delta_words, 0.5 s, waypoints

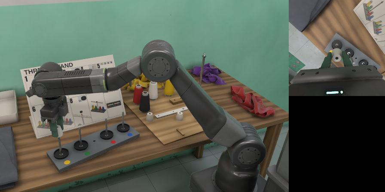R -299 638 844, 0 100 0, 19 0 98, 34. Base. Camera 777, 2 50 87, 100 -3 0

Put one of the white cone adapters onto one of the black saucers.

R right 1 down 29 near 1 tipaway 0 close 5 B500500500
